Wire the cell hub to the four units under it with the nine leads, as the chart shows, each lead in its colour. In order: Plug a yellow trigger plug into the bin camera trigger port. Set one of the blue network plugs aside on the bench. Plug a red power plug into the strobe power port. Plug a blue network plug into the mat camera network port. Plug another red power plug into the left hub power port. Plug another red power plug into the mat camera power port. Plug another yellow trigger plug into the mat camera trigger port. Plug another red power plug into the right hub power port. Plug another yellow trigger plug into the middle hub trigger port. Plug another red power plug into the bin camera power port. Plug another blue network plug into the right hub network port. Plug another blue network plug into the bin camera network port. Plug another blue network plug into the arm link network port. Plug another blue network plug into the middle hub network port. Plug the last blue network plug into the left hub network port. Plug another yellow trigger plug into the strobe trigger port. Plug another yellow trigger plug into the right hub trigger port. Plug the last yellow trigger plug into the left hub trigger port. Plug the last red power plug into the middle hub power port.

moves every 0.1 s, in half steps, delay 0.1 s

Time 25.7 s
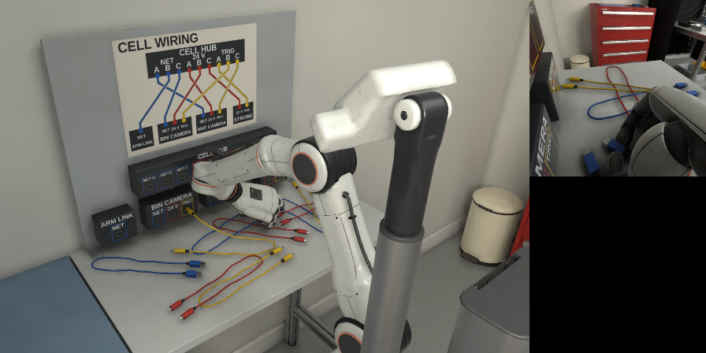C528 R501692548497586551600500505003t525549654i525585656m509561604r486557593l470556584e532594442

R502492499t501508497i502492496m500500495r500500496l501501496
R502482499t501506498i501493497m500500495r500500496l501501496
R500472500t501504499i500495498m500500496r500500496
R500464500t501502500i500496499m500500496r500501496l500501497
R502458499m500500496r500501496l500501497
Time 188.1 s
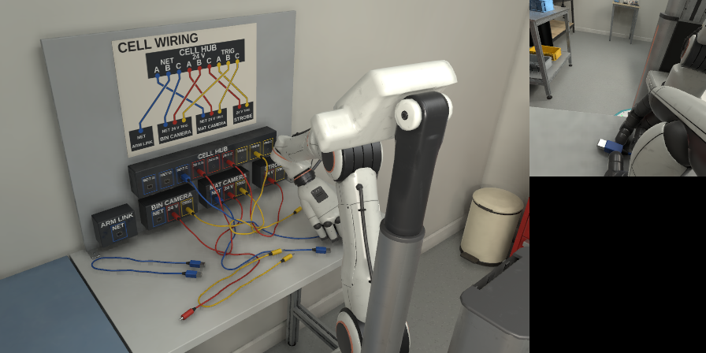C528 R563692525539591517539500408001t525549654i526582657m509561605r486557594l469555584e547595453

Rt500503498i500496497m500500497r500500496l501501497
Rt500507497i501494496m500500495l501501496
Ri501493497r500500496
Rt500508497i501493497m500500495r500500496l501501496
R501494497m500500496r500500496
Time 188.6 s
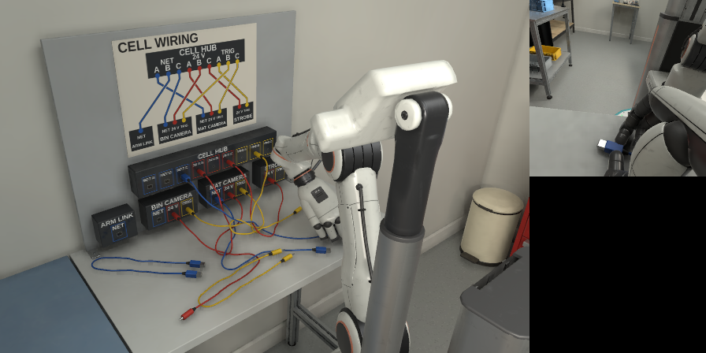C528 R563693525539591517539500408000t525550653i526582656m509562600r486557589l470556580e547595453

R501486497i501493497m500500496r500500496l501501497
R502474499t501506498m500500496r500501496l500501497
R500466500t501503500i501496499m500500496r500501496l500501497
R499458498i501497499m500500496r499501496l500501497
R502456499i501496498m500501496r499501497l500501497
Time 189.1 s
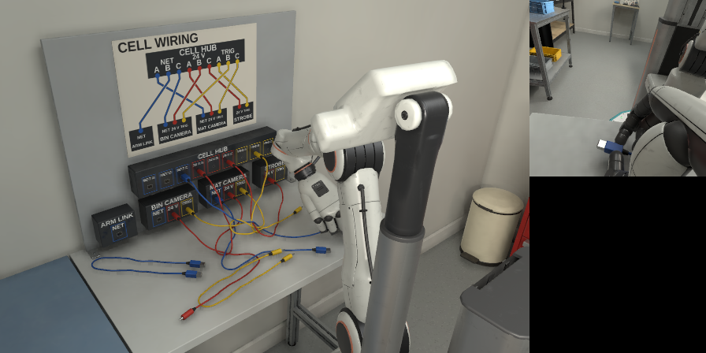C528 R563687525539591516539500408001t525550654i526582656m509562594r486558583l470558575e548594451

R502470499t501505498i501495498r499501497
Rt501506497i501494497m500502498r500502498
Rt501507497i501493497m500501498
Rt500504498i500496498r500502499l500500499
R498494492501500497500m500501500r499501500l500500501
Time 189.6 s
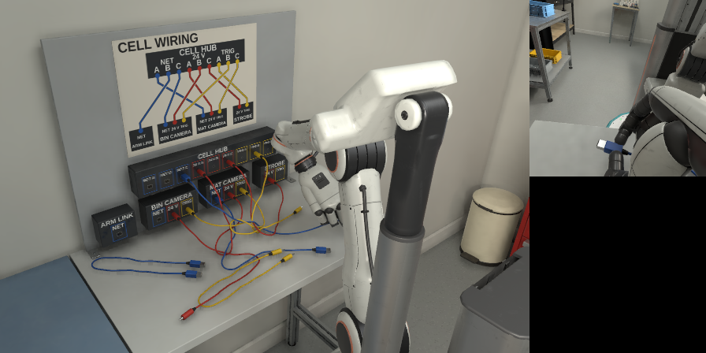C528 R563682525539591516539500408001t525550654i526581656m509564589r486560580l469559572e548593450

R487468457503498492500t501508497i501492496m500500502r499501501
R474440419507496487500t501511496i502490495m500500501
R467426400509488486500t501513495i502488494r500501500l501500500
R467426398505480488500t502515493i503486492m500500499r500500499
R464430399501468493500t502517492i503483491
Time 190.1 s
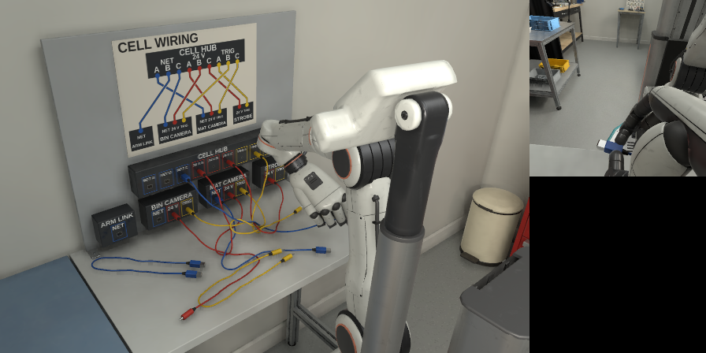C528 R558669509545586524546501411001t525551654i526581656m509564590r485561581l469559573e550588434

R453438405498460496500t503519490i504481489r500500499l500500499
R429460415496458497500t503522488i504479487
R408484430497460499500t503524487i505477485
R397498440497460499500r500501499
R394500442497460499500t503525487i503475485
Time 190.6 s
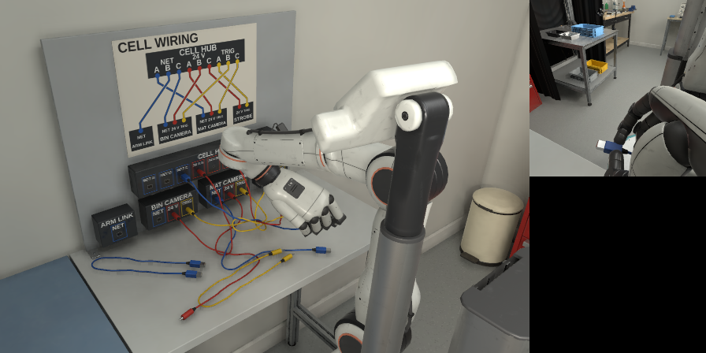C528 R535658486533585542578500438000t525551654i527581656m509564590r486561580l468559572e562585410

R389500442498460501500
R389502447496460502500
R388510466495458503500
R388516488494456501500
R386522505494456501500
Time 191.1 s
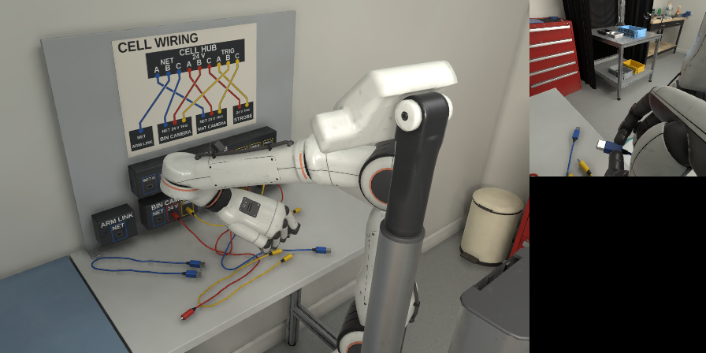C528 R507659475518585550595499468000t525551654i527581657m509564590r486561579l468559572e558585413

R382526516492454502500
R382526520491452505500
R385524521493454504500
R386524523493452504500
R388526531493450504500
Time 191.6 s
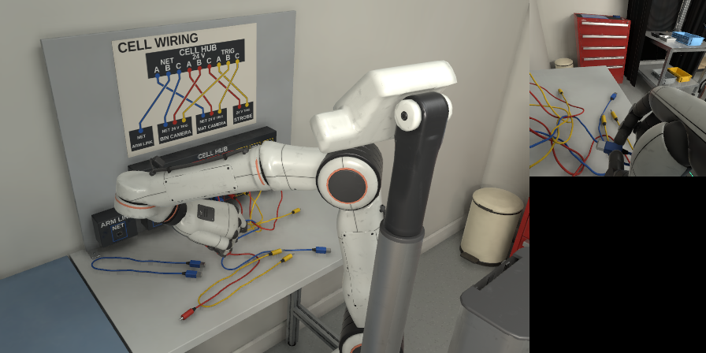C528 R474666480499588548600496508000t525551654i527581657m509564589r486561579l468559572e540587417

R401524553495452503500
R411524575494452501500
R420524589494452501500
R428524591495456503500
R444524574499470503500
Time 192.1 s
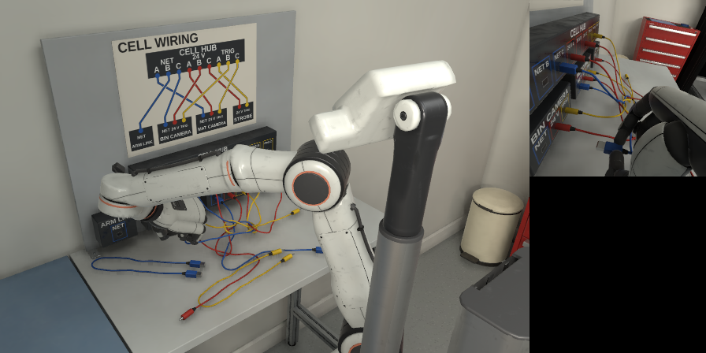C528 R446675500482591536586497552000t524551654i527581657m509564589r486561579l468559572e526591424

R458526558499484503500
R469522541501492502500t505525486i504475483
R479518529
R489510514502498504500
Rt505524488i504477485m500500499
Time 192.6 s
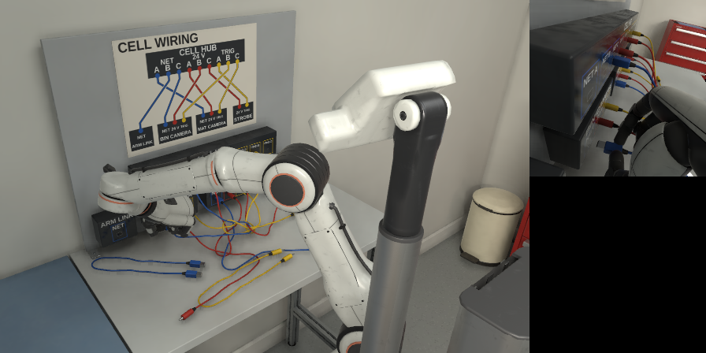C528 R438680510479591535582497558000t525551654i527581657m509564589r486561579l468559572e519595428

Rt504521490i503479487
Rt504517492i503483490m500501498r499501498l500501499
Rt503513494i502487492m500501498l500501498
Rt502511495i500488493m500501499l501501499
Rt502511495r500500501l501500500
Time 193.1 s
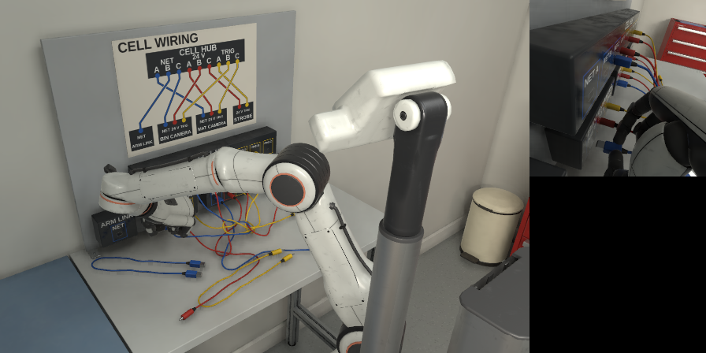C528 R438680510478591535581497558001t525551654i526581657m509565587r485562578l468560571e520595428

R504496500
Rm500499501l501499501
hold
hold
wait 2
R497498504503496501500
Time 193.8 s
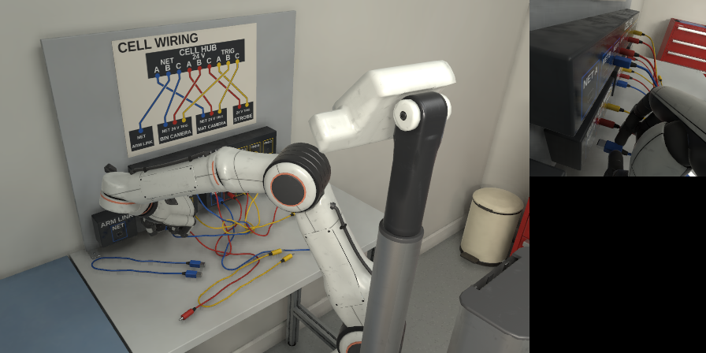C528 R438680510478591535581497558001t526551655i526581657m509564588r485562579l468560572e520595428

R494498505504490500500
R495498507
R496496509t503513494i503487493m500500501
R494498510
R494498510t502512495i502488494
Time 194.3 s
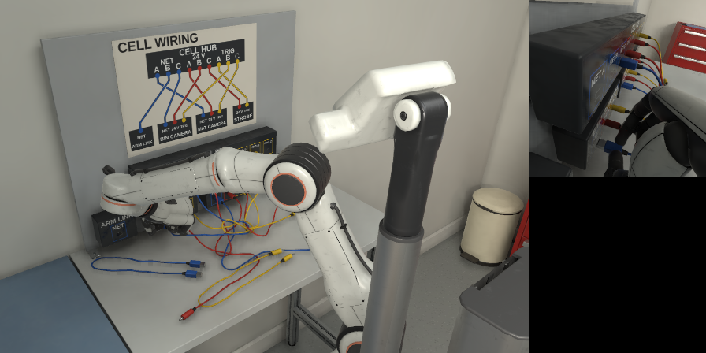C528 R436680512477591536579496562001t526551655i526581657m509564588r485562579l468560572e520595428

hold
Rt502514494i502486492
Rt503517492i503483490
Rt503520490i504481488
Rt504523488i505478486
R500500504501500502500t504526486i505476484
R498500505
R497500508
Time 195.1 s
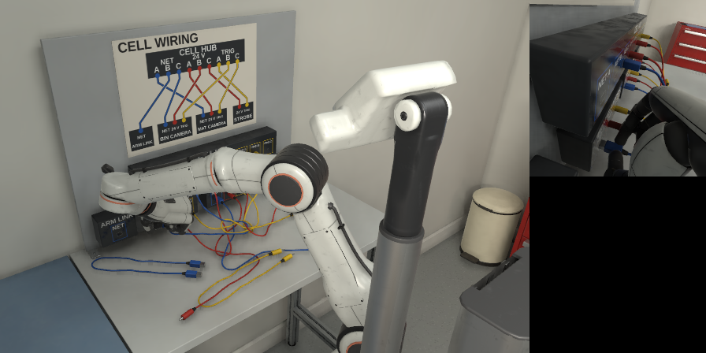C528 R435680513476590536579496561000t526551655i526581657m509564589r485562579l468560572e519596429

R495500512t504525486
R492500515
R492500515500498500500
R491500514
R492500515t503525486
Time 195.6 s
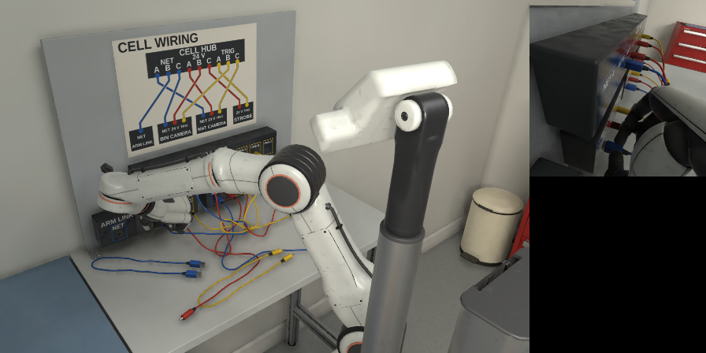C528 R435680514477590537579496561000t525551654i526581657m509564589r485562579l468560572e517597430

R490500516
R491500514
R491500514
hold
hold
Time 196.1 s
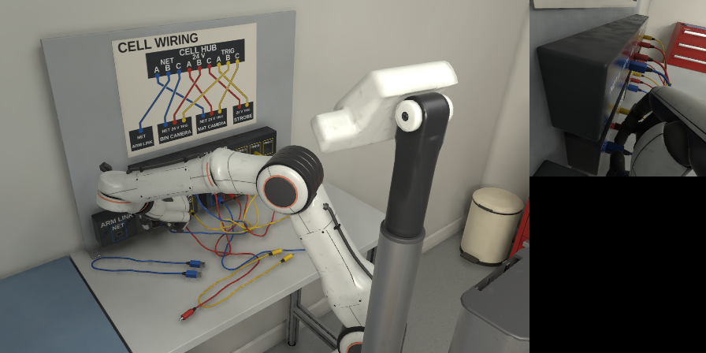C528 R434680515477590537579496561000t523551654i526581657m509564589r485562579l468560572e517597430

R496500506t504519490i503481489
R499500503t501507497i501493497
R499498503t499499500i499500500
R500494504t499498500i499502500
R503486501t500498500i499502500
R508476494t501498500i500502500
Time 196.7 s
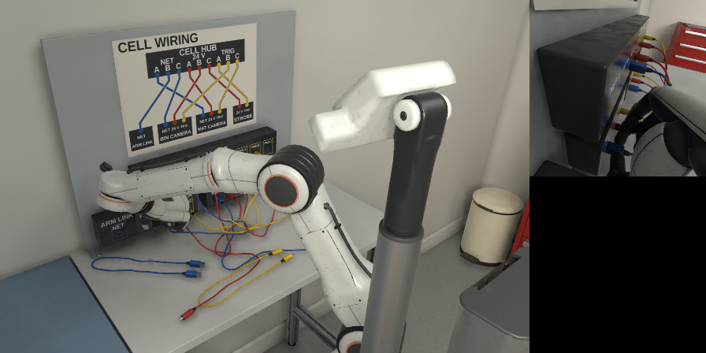C528 R434679515476590537579496561004t522549655i526583657m509564589r485562579l468560572e517597430

R519464479t501496500i499505500m500499502r500499502l500499502
R528462467500504500500t501497500m500499508r500500505l501496504
R539470453498516501500t501498500i499503499m500497511r500498506l501499506
R544484446497530504500m500498511r500497510l502497505
R539498449497542504500m500500508l501499507
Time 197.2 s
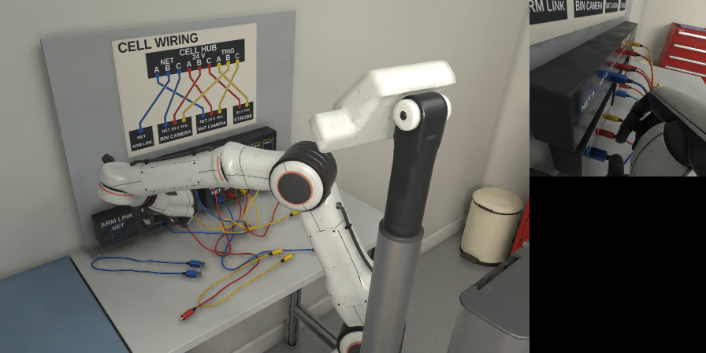C528 R440671507478590538583497555008t524546654i525588657m509561598r486560585l469557577e524593425

R532508457495546503500m500500503r500500504l501499506
R518510475496530500500m500501503r500500503l500500505
R509504491497512499500
hold
Rr500499502l501500501
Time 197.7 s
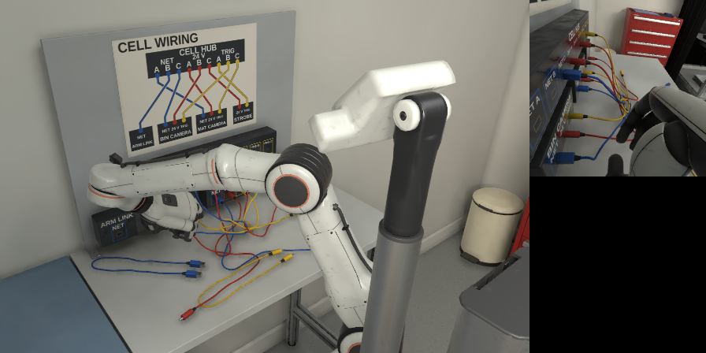C528 R446672500486590541595500532008t524545654i525588656m509562605r486558592l469555584e520594426

Rr500499501
hold
R503494501
R503482501e500484500
R503466501e500466500
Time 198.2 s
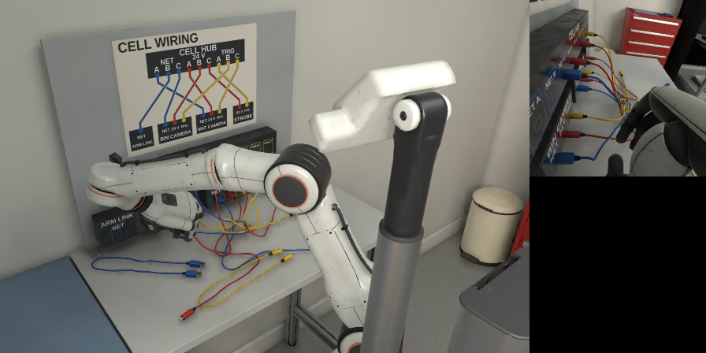C528 R446671500486591540595500532008t524545654i525588656m509562605r486557594l470555585e520593426

R504454500e500456500
R504446498e502456499
R502448499e502458499
R502454499e500460500
R503460501e498460501
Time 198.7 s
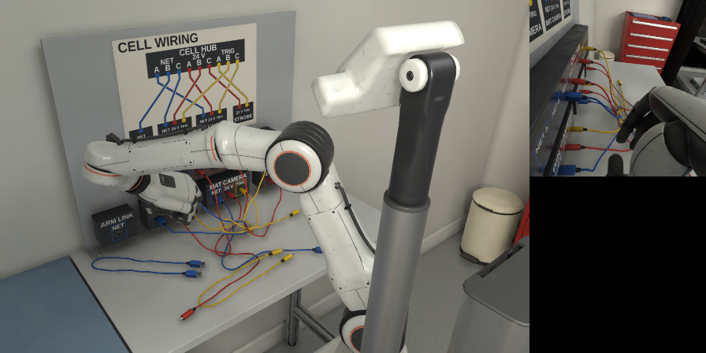C528 R446658500486591540595500532008t524545654i525588656m509562605r486557594l470555585e520582426

R503458501e500458500
R504460500e500458500
R504472500e498462501
Re498476501
hold
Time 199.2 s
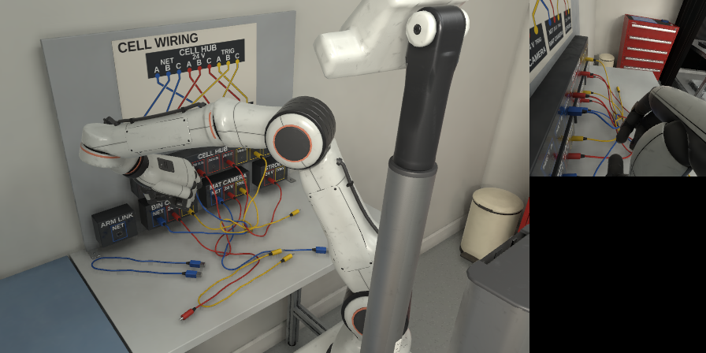C528 R446650500486591540595500532008t524545654i525588656m509562605r486557594l470555585e520572426

hold
R502494499
hold
B500501500
B497509500
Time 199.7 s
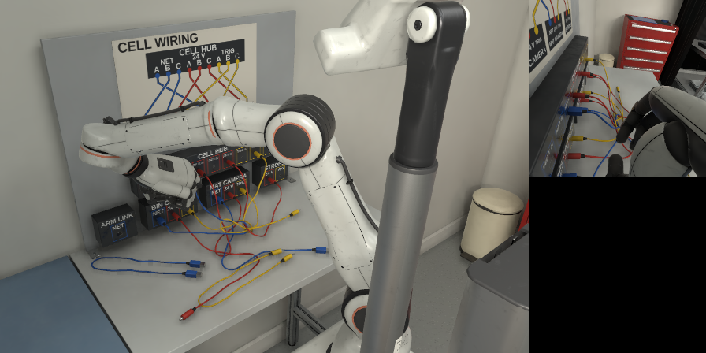C528 R446650500486591540595500532008t524545654i525588656m509562605r486557594l470555585e520572426

B493523500
B489537500
B487546500
B487546500
B489539500
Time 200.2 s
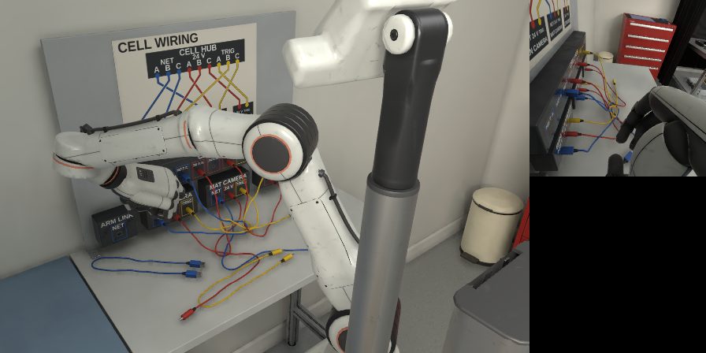C528 R436650485486591540595500532008t524545654i525588656m509562605r486557594l470555585e512572414

B493527500
hold
hold
hold
hold
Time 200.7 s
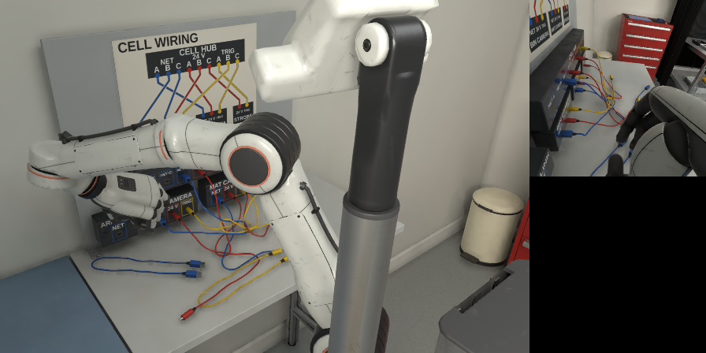C528 R431650478486591540595500532008t524545654i525588656m509562605r486557594l470555585e505572404

hold
hold
hold
R504500500500502500500
R514508497500516500500
R524518494500534500500
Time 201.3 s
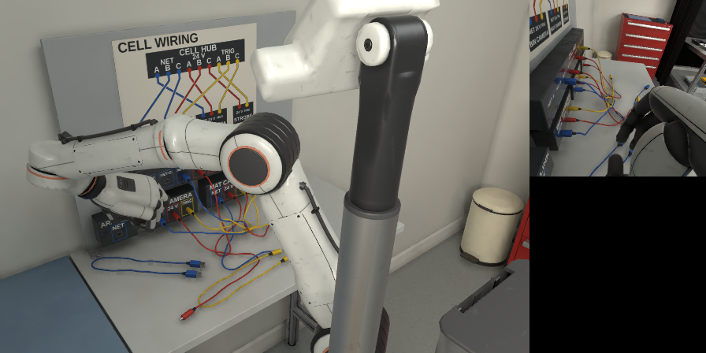C528 R431650477487591541595500530008t524545654i525588656m509562605r486557594l470555585e504572404

R531526491500546500500
R536532491500554500500
R538532492500556500500
R539534493500558500500
R541534492500558500500
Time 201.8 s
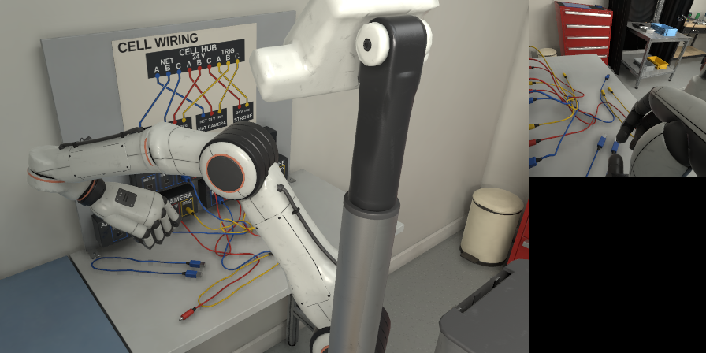C528 R441659475509590542598500478008t524545654i525588656m509562605r486557594l470555585e494579411

R541534492498556501500
R541532492498556501500
R539534493497558499500
R529538496497558499500
R520546499498556501500
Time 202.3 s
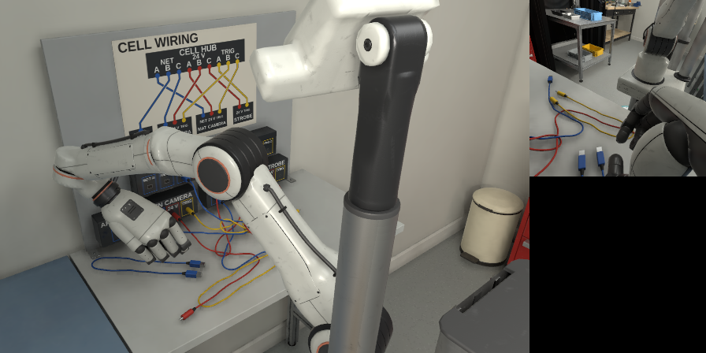C528 R452669472530590531572500431008t524545654i525588656m509562605r486557594l470555585e491586422

R510568502501546502500
R504582500501536502500
R502554499499518503500
R503516501497504504500
hold
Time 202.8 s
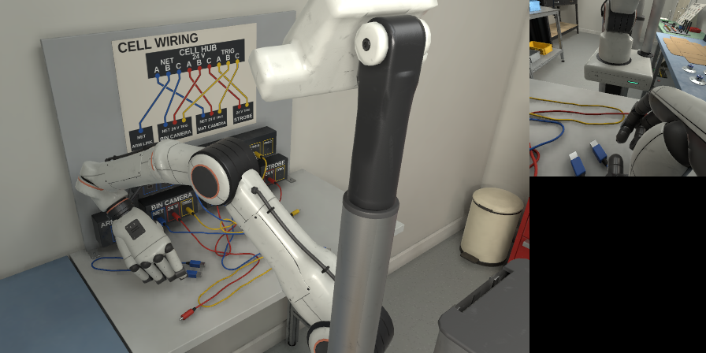C528 R453684472537590521550500414008t524545654i525588656m509562605r486557594l470555585e488593429

hold
R520514512501502502500
R536528522
R530532518500502500500
R515528508
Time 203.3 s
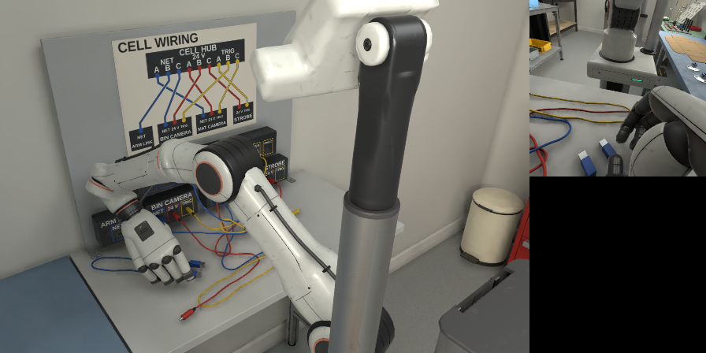C528 R458689475537591521549500413008t524545654i525588656m509562605r486557594l470555585e489593431

R507522501
R504514500
R502506499
R502502499
hold
Rt500499501
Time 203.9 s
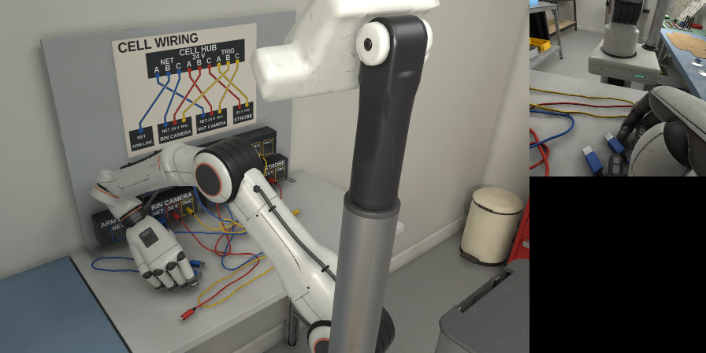C528 R458692476537591521549500413008t524546654i525588656m509562605r486557594l470555585e489594432

Rt500502501i500498501
Rt500504501i500496501
Ri500495500
R503502501t499500500i500495500
Rt500501499i501498499r500500499l500500499
Rt500504497i501495497m500500496r500500496l500500496
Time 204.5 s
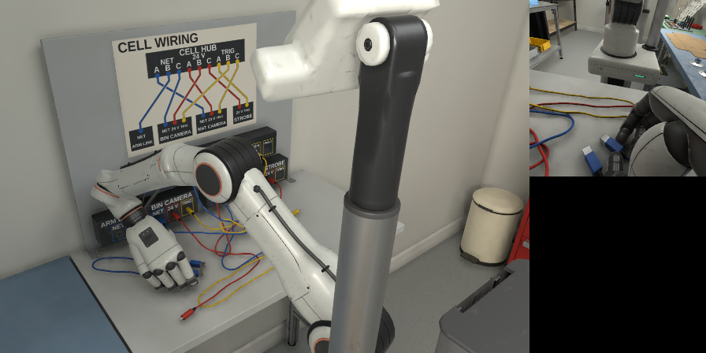C528 R458692476537591521549500413004t525548655i525584657m509562605r486557594l470555585e489594432

R503500501t500508497i501493496l501500496
R503492501t500508497i501492496m500500495r500500496l501501496
R502484499t500505499i500496499m500500495r500500496l501501496
R502474499t500502500i500498500r500500496
R502466499m500500496r500501496l501501497
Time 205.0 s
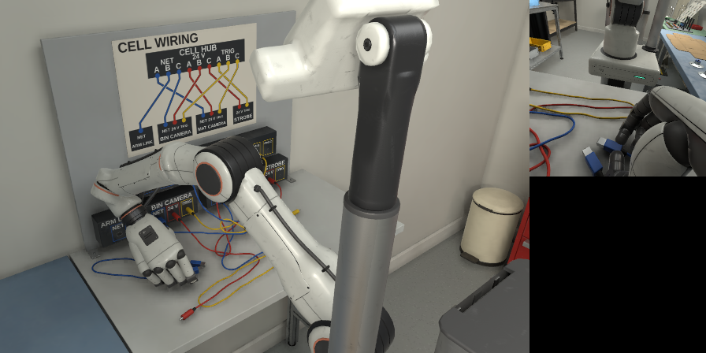C528 R458690476537591521549500413001t524550654i526582656m509562598r486557587l470556578e490593431

R503456501m500500496r500501496l500501497
R504456498t501503499m500500496r500501496l500501497
R502472499i501496498m500500496r500501496l500501497
R502490499t501505498i501495497m500501496l500501497
Ri501494497r499502498l500501498
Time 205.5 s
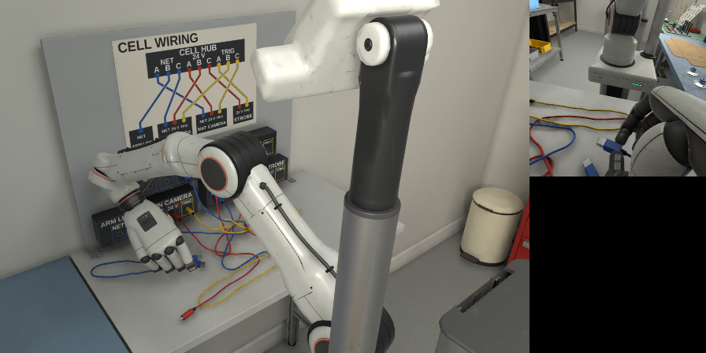C528 R458681476536591521549500413001t524550654i526583656m510562592r486558582l469558574e492590430

Rt500503499i500497499m500501498r499502498l500501498
R500500496500496500500t501503499r499502499l500501500
R485502479500476500500t501507497i501493497m500500501r500501501l501500501
R468504460500454500500t502510496i502490495m500500501r500501501
R461504450500442500500t502513494i503488493m500501500r500501500l501500500
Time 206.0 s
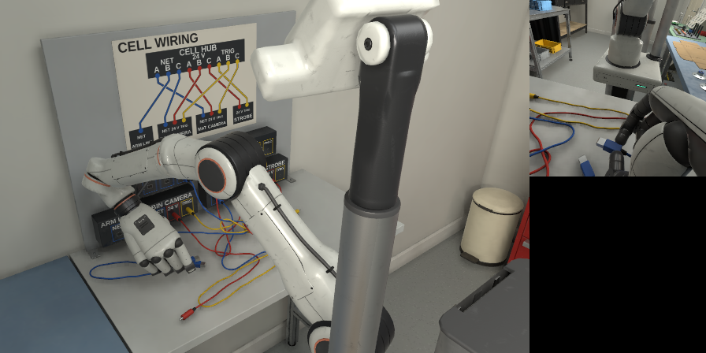C528 R454683472532591527564500423001t524550654i526582656m510563591r486560581l469559573e489589425

R465504453500442500500t502515493i503486492r500501499
R467504454500442500500t503518492i503484491r500501498l500500499
R469504457500442500500t503520490i503481489m500500499
R471504461498444501500t504522488i504479487
R472502472498444501500t504523487i504478486
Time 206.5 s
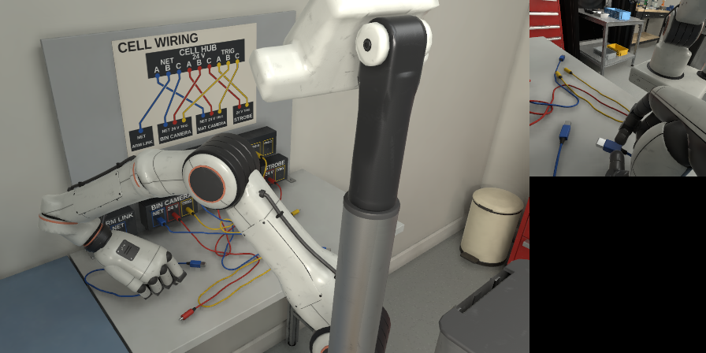C528 R445684462516590540593500463001t524551654i526582656m510564590r486561580l469559572e489584413

R474492511500444500500
R477484557500446500500
R475478583498446501500
R471474584498446501500
R464472566500444500500
